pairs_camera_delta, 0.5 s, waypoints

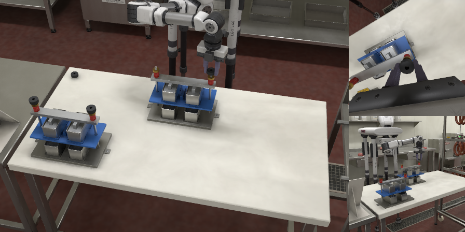R 148 -181 1770, 1 72 69, 91 28 -31, 34. Base. Camera 2140, -1 -72 -69

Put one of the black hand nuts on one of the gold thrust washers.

position x=+0 y=+5 z=+5 rotation rx=-0.1 ry=+2.1 rz=+2.2 grip=-11 | base forward=+0 left=+0 turn_left=+0.0
